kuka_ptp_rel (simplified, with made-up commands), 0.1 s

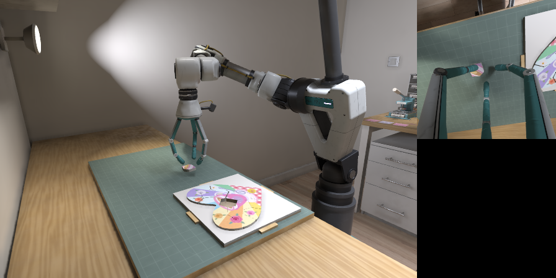R joints 137 41 -109 120 112 -81 19, 569 -124 863, 0 1 -100, 58 81 0, 47, tips 0 -30 199, 26 15 199, -26 15 199. Torso joints 159. Base. Camera 850 628 1169, -40 -87 -28, -90 43 -3

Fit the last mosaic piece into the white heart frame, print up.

PTP_REL {A1 0.31, A2 0.42, A3 -0.39, A4 0.10, A5 -0.07, A6 0.01, A7 0.11}
